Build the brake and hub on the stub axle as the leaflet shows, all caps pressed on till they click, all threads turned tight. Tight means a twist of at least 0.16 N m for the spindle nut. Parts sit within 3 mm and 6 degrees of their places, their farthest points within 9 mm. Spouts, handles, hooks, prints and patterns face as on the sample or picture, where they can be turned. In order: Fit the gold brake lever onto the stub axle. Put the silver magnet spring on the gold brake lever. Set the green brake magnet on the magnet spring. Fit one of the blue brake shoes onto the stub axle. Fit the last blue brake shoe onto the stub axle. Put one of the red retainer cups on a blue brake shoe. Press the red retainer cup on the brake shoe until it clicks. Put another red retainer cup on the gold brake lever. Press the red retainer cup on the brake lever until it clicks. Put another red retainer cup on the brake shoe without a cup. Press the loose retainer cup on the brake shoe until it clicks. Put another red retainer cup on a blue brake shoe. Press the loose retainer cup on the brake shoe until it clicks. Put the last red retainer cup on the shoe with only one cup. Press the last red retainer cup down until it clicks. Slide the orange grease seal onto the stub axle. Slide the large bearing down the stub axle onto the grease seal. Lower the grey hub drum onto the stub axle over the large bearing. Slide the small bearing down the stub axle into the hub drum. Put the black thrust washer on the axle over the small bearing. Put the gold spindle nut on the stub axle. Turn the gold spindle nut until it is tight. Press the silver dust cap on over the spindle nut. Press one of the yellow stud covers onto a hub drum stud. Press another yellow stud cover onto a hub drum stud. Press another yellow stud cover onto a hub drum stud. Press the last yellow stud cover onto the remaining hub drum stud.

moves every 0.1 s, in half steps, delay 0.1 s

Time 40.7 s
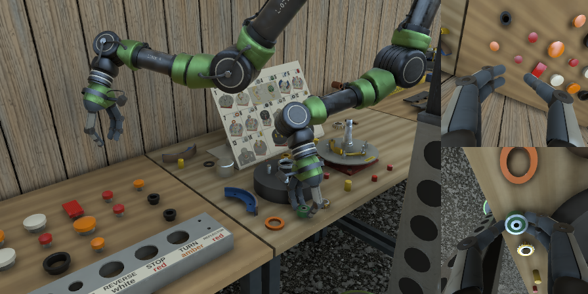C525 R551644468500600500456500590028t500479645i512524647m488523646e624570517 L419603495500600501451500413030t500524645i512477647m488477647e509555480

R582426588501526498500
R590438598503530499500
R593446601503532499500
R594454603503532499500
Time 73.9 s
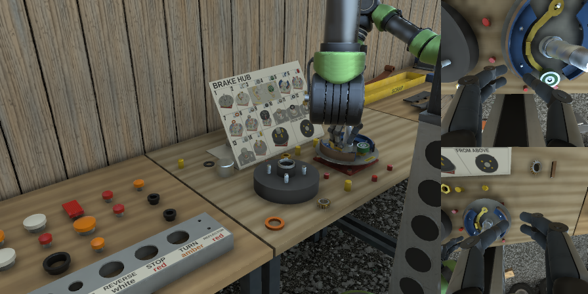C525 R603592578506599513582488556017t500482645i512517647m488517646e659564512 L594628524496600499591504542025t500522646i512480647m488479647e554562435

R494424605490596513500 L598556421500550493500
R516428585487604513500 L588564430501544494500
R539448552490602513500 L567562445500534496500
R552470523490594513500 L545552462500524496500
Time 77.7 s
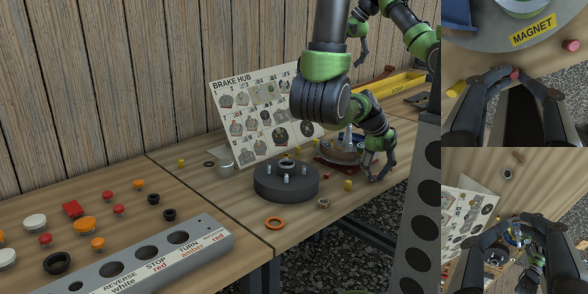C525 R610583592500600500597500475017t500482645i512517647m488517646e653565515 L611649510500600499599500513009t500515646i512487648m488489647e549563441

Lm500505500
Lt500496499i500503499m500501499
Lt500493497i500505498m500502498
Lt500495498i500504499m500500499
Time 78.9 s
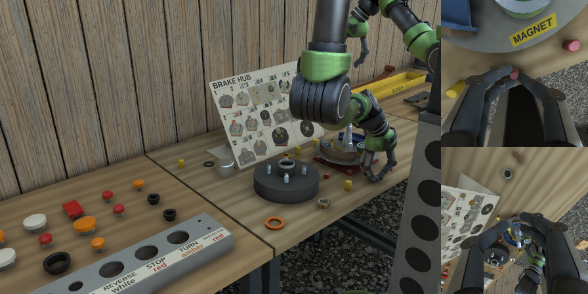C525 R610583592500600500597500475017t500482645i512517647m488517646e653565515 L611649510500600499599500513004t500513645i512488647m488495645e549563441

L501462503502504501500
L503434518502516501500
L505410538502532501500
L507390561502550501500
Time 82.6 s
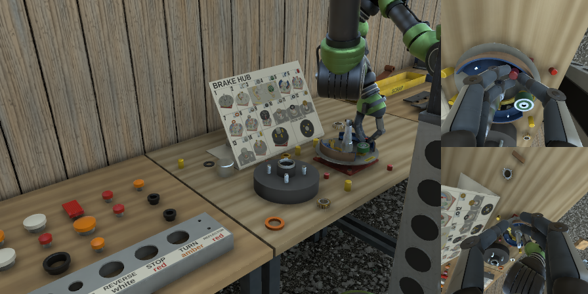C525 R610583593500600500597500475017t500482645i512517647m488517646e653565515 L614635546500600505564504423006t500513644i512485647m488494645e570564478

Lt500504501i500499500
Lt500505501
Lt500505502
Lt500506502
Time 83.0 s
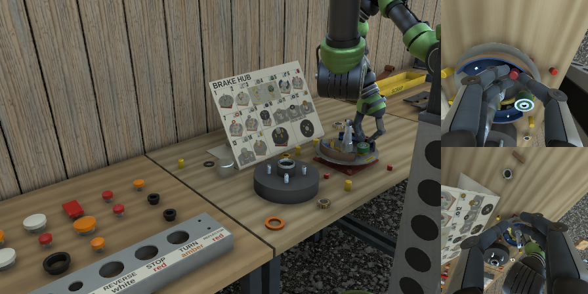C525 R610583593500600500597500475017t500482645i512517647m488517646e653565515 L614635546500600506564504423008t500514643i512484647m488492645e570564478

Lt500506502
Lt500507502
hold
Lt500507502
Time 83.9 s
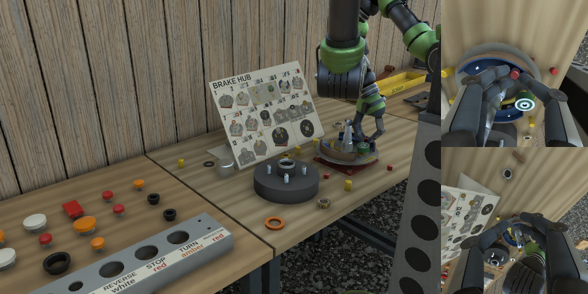C525 R610583593500600500597500475017t500482645i512517647m488517646e653565515 L614634546500600506564504423010t500515644i512484647m488492645e569564478

L502470501497500501500
L499472509496500500500
L495484516493500500500
L489492521490500501500t500495500m500494501
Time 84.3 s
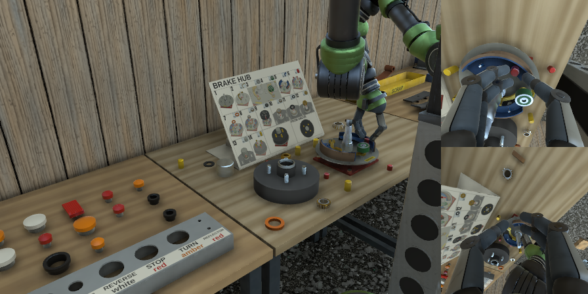C525 R610583592500600500597500475017t500482645i512517647m488517646e653565515 L614631546500600505564504423017t500522646i512484647m488492645e570564478

L491500518t500493499m500493501
L493506512
L496512502
L499518497
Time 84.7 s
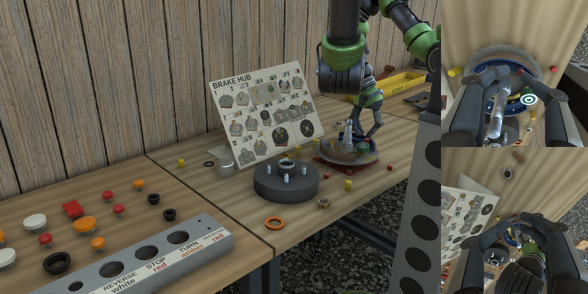C525 R610583593500600500597500475017t500482645i512517647m488517646e653565515 L613631550500600500564500423015t500517646i512484647m488486646e571562483

L500530496
L499544497
L498544499t500501501m500499500
Lt500503503
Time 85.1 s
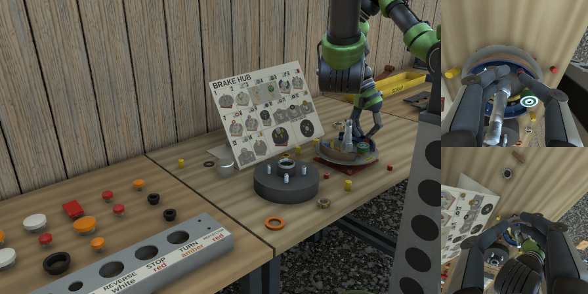C525 R610583592500600500597500475017t500482645i512517647m488517646e653564515 L613632549501600499563499423012t500514643i512484647m488485646e571562484

Lt500505504
L493538503t500506506
Lt500507506
Lt500508507
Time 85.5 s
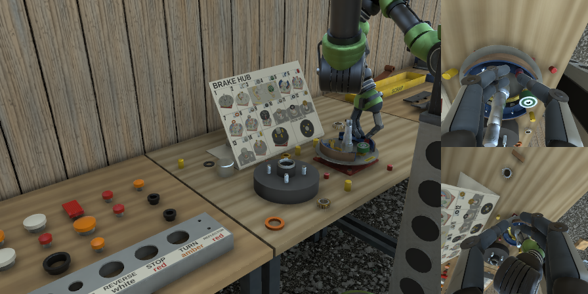C525 R610583591500600500597500475017t500482645i512517647m488517646e653565515 L613632549501600499563498423012t500513642i512484647m488484646e571562485

L494538501t500508507
L497526501502498504500t500509507
L498516499t500510507
L502504497501500503500t500511506
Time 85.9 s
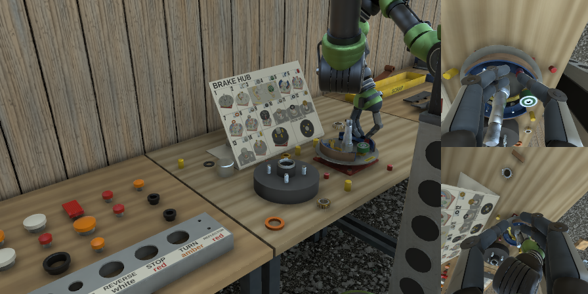C525 R610583592500600500597500475017t500482645i512517647m488517646e653565515 L613632549501600499563498423012t500513644i512484647m488484646e571562485

L503494495t500511505
L503492495t500511504
L503490495t500511503
L499492497503500502500t500505500
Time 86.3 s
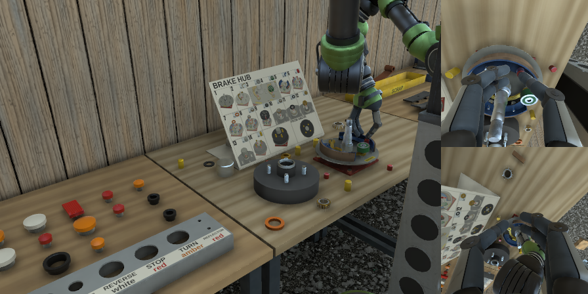C525 R610583593500600500597500475017t500482645i512517647m488517646e653565515 L613631549501600498563498423020t500521649i512484647m488484646e571562484

L496492500t500496497
L494500501t500493496
L494506501
L497512501502500501500
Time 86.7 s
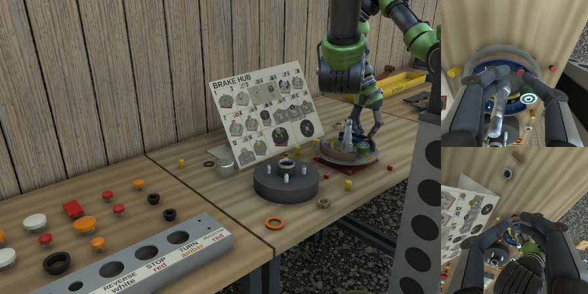C525 R610583592500600500597500475017t500482645i512517647m488517646e653565515 L613630549500600499563500423019t500520647i512484647m488484646e571562484

L500518500
L501532498
L500544496
L499546497
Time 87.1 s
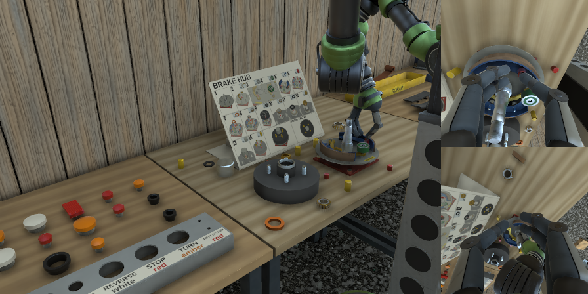C525 R610583593500600500597500475017t500482645i512517647m488517646e653565515 L613632550500600499563500422015t500517645i512484647m488484646e571562484

hold
Lt500504504
Lt500505506
L492540505t500507507
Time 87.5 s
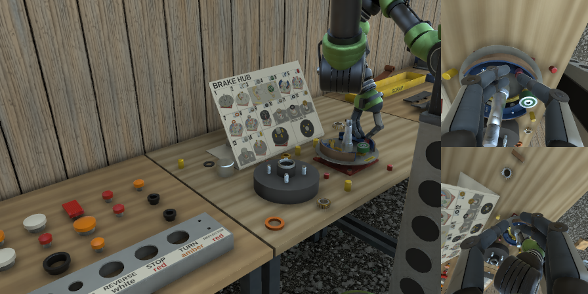C525 R610583591500600501597500475017t500482645i512517647m488517646e653564515 L613633549501600499563499422011t500513641i512484647m488484646e571562485

hold
L493538503505498503500t500508507
L493528503509498501500t500508507
L494508501513498498500t500509507
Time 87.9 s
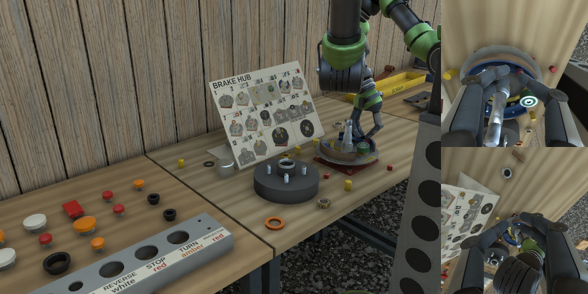C525 R610583591500600500597500475017t500482645i512517647m488517646e653565515 L613632549501600499563498422012t500514643i512484647m488484646e571562485

L493474500519498495500t500510506
L492434498524496491500t500514505i500497500m500496501
L482396491530494486500t500514503i500496500m500495501
L468368483534490483500t500503498m500496500
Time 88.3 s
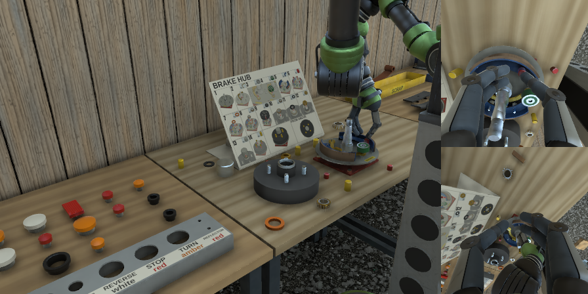C525 R610583593500600500597500475017t500482645i512517647m488517646e653565515 L612627550505600507564503423025t500525650i512482647m488483647e568564477

L446368474532486482500t500496496
L427378467528480485500t500494496
L404400465521474489500
L387422463510468495500
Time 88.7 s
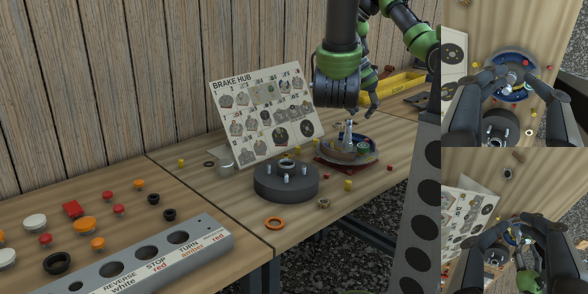C525 R610583592500600500597500475017t500482645i512517647m488517646e653565515 L604607547512596525570509429025t500522646i512480647m488480646e562566462

L374454460504464498500
L369484457500460500500
L370520455501462503500
L376548457498462503500
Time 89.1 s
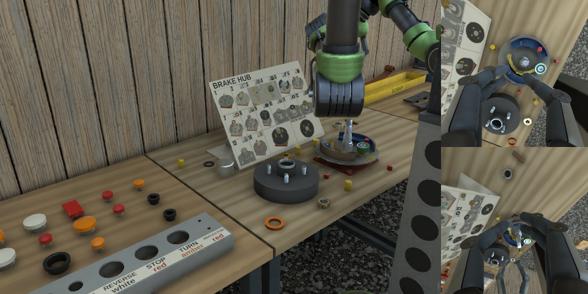C525 R610583593500600500597500475017t500482645i512517647m488517646e653565515 L588600542510595529581509442024t500522646i512480647m488480646e561565452

L391578463492468505500
L410602471482472506500
L434622481474480505500
L455634489468486506500
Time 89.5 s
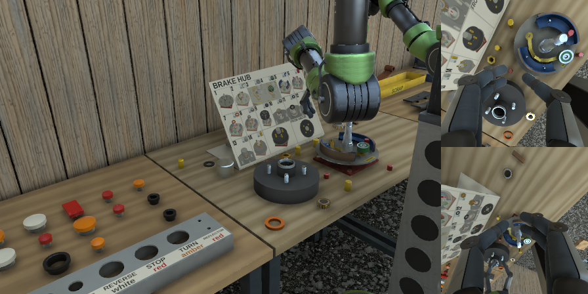C525 R610583592500600500597500475017t500482645i512517647m488517646e653565515 L570610536503596527590509457025t500522646i512480647m488480646e564564444

L474638496466492505500
L488634497467496503500
L497608498473498502500
L499580497478500501500
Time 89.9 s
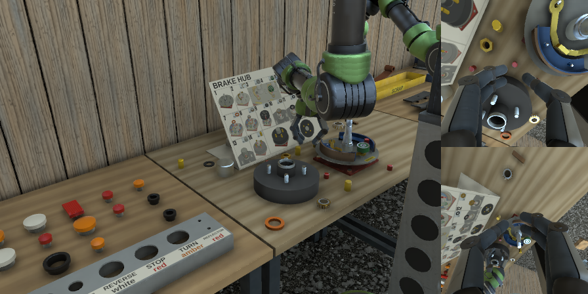C525 R610583593500600500597500475017t500482645i512517647m488517646e653565515 L564631535500599510592504461025t500522646i512480647m488480646e563565451

L501546498486500501500
hold
hold
hold
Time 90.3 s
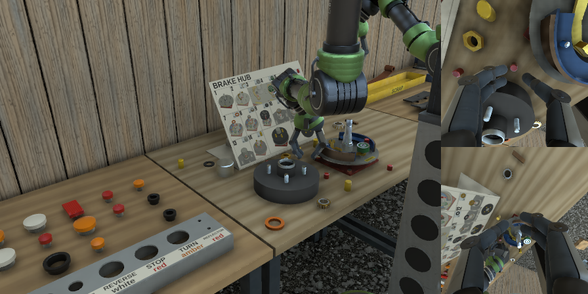C525 R610583593500600500597500475017t500482645i512517647m488517646e653565515 L564641534500600500592500462025t500522646i512480647m488480646e562566458

hold
L499514497
L499530497
L499544497
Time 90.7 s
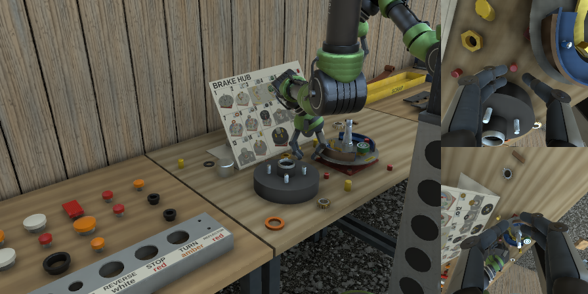C525 R610583592500600500597500475017t500482645i512517647m488517646e653565515 L564642534500600500592500462025t500522646i512480647m488480646e562566458

L499546497
L501534498
hold
hold
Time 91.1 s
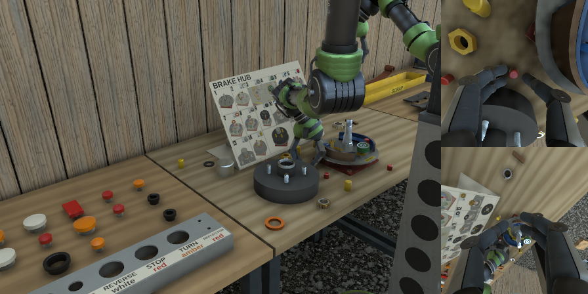C525 R610583593500600500597500475017t500482645i512517647m488517646e653565515 L564649534500600500592500462025t500522646i512480647m488480646e562566460

Lt500495500i500505500m500504500
Li500506500
Lt500495500i500506500m500505500
Lt500495500i500506500m500505500
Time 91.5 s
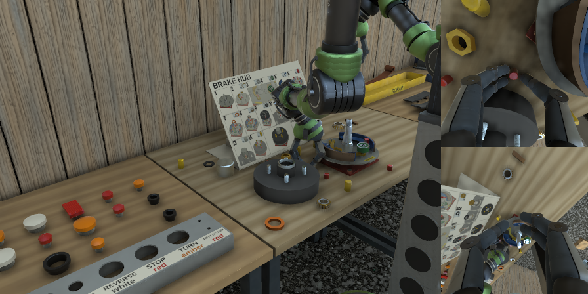C525 R610583593500600500597500475017t500482645i512517647m488517646e653565515 L564649534500600500592500462016t500517646i512485647m488483646e562566460

Lt500495500i500506500m500505500
Lt500495500i500506500m500505500
Lt500500499i500501499m500505500
Lt500500499m500505500
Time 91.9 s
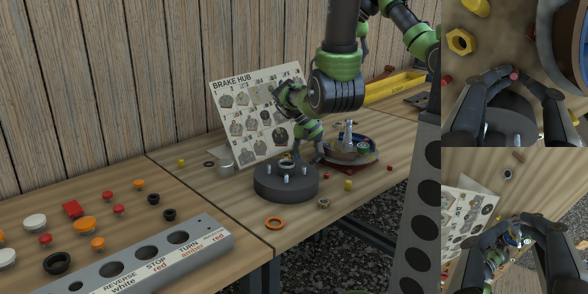C525 R610583593500600500597500475017t500482645i512517647m488517646e653565515 L564649534500600500592500462009t500514646i512487648m488489647e562566460

Lm500505500
Lm500505500
Lt500498499i500503499m500501499
Lt500494498i500506498m500502498
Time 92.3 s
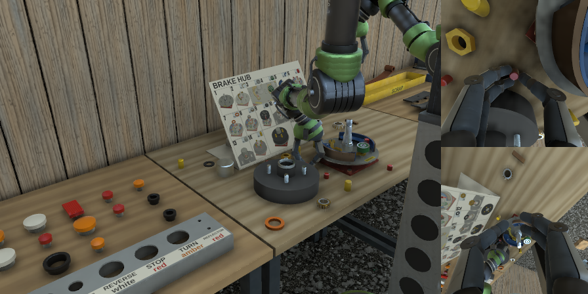C525 R610583593500600500597500475017t500482645i512517647m488517646e653565515 L564649534500600500592500462007t500515645i512487647m488494647e562566460

Lt500491496i500508497m500504497
Lt500492497
Li500508497m500503499
Lt500494498i500509497m500501500
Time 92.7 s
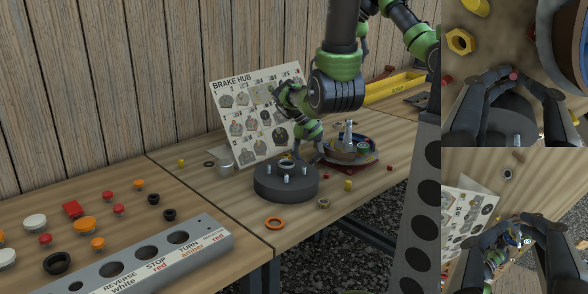C525 R610583593500600500597500475017t500482645i512517647m488517646e653565515 L564649534500600500592500462003t500512644i512487647m488496644e562566460

hold
hold
L501482498
L504462500502498501500
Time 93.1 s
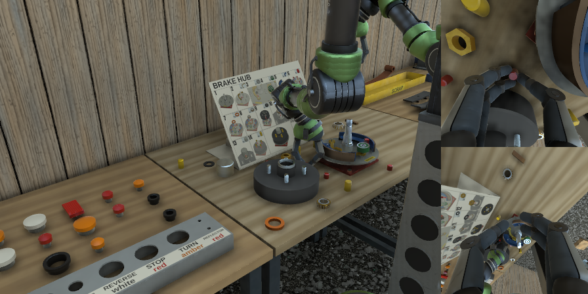C525 R610583593500600500597500475017t500482645i512517647m488517646e653565515 L564649534500600500592500462003t500512644i512487647m488496645e562566460

L517430510501490503500
L533406523502482504500
L550388538502472504500
L561384547504466505500
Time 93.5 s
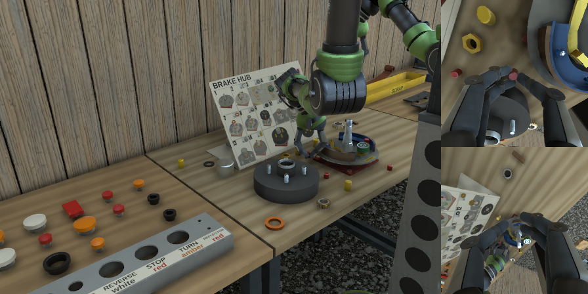C525 R610583592500600500597500475017t500482645i512517647m488517646e653565515 L566639536498600501594502467003t500512644i512487647m488496645e562566458

L572386554504460505500
L580396561506456506500
L588424566507450504500i500510496
L592460568507450504500
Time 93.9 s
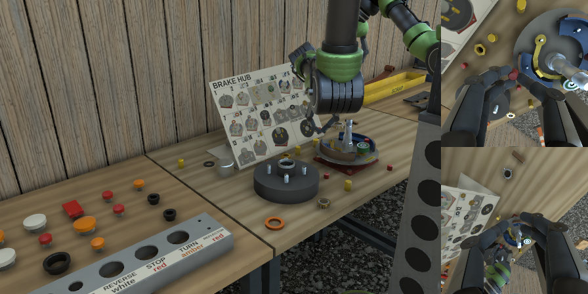C525 R610583592500600500597500475017t500482645i512517647m488517646e653565515 L577622545495600502599506487003t500512644i512487647m488496645e562566459

L579516558508456502500
L560564544506468501500
L535584524504480500500
L517578510
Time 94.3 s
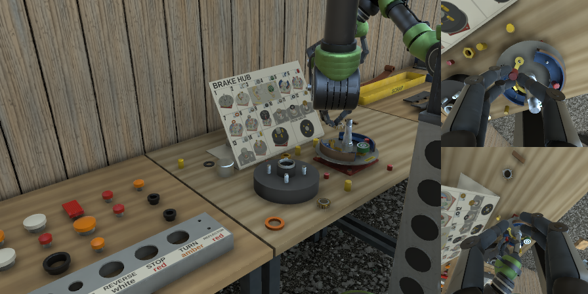C525 R610583593500600500597500475017t500482645i512517647m488517646e653565515 L589626555492600504599508511003t500512644i512487647m488496645e563565466

L506552501
hold
hold
hold
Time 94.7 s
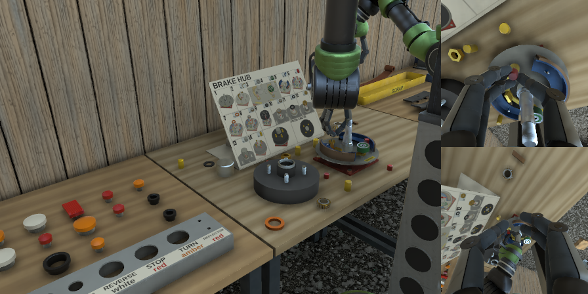C525 R610583593500600500597500475017t500482645i512517647m488517646e653565515 L590632556492600504599508513003t500512644i512487647m488496645e563565467

hold
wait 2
L499502497495500504500
L499506497491498504500
L499514497491498504500t500495499i500511496
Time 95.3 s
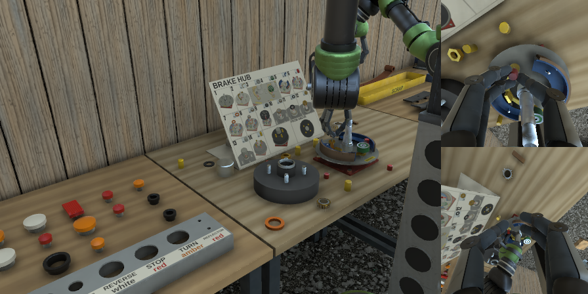C525 R610583593500600500597500475017t500482645i512517647m488517646e653565515 L590632556491600503599508513003t500512644i512487647m488496645e563565467

L501522498493500503500
L500522500
L501518498
hold
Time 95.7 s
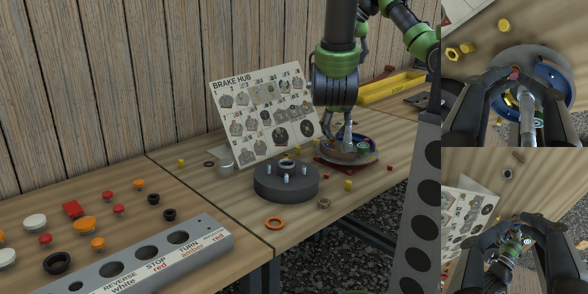C525 R610583593500600500597500475017t500482645i512517647m488517646e653565515 L590636556490599499599510513003t500512645i512488647m488496645e564565470

hold
hold
hold
hold
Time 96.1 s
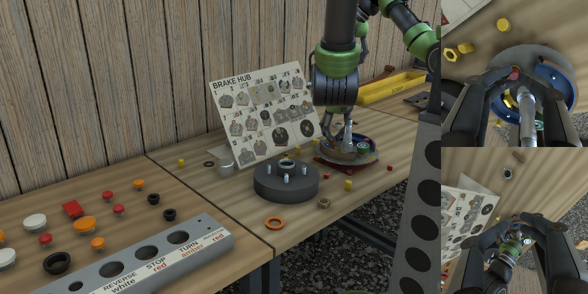C525 R610583593500600500597500475017t500482645i512517647m488517646e653565515 L590636556490599499599510513003t500512645i512488647m488496645e564565470

Lt500497499i500505498m500499500
Lt500499500i500501500m500499500
L499500497t500502500i500499500m500498500
Lt500503500i500498500m500497500
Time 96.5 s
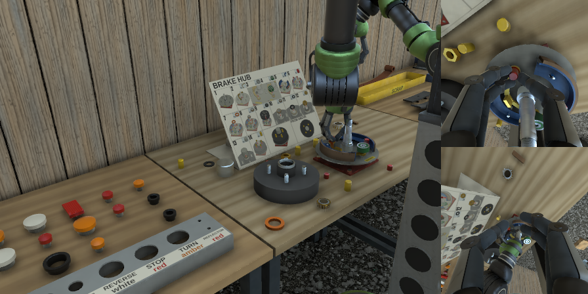C525 R610583593500600500597500475017t500482645i512517647m488517646e653565515 L590636556490599499599510513005t500513645i512487647m488495645e564565470

Lt500504500i500497499m500496500
hold
Lt500501500m500495501
Lm500494501
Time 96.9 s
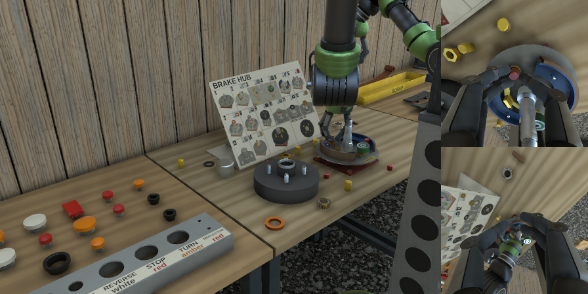C525 R610583593500600500597500475017t500482645i512517647m488517646e653565515 L590637556490599499599510513012t500517645i512484646m488492645e564565470

Li500501500m500494501
Li500501500
hold
hold
L501484498
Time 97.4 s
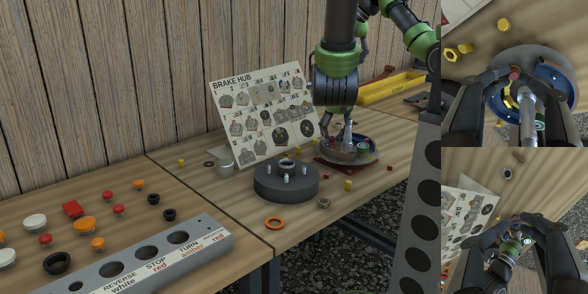C525 R610583593500600500597500475017t500482645i512517647m488517646e653565515 L590637556490599499599510513015t500517645i512484646m488485646e564565470

L501470498
L496464500499500497500m500499500
L487470499500500493500
L477482500499500486500
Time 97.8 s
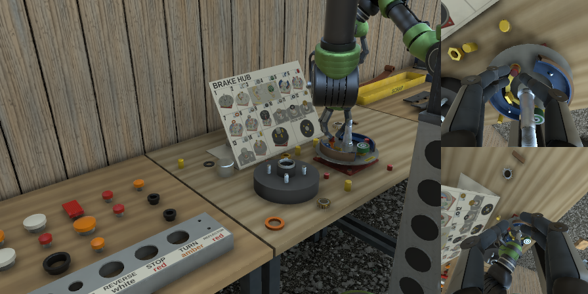C525 R610583593500600500597500475017t500482645i512517647m488517646e653565515 L590633556490600499599510513015t500517645i512484646m488485646e563565469

L469492500500500481500
L475500499501500484500
L484506499
L494510499
